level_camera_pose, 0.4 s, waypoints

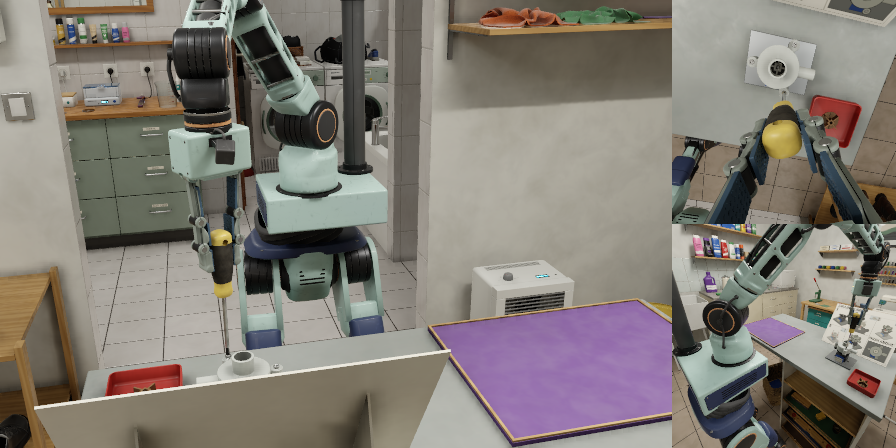R -177 360 891, 0 100 0, -77 0 -63, 31. Base. Camera 636, -1 34 94, 100 2 0
R456590473500600500423500437031 B500500500

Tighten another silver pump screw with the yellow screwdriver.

R456591473500600501402500518000
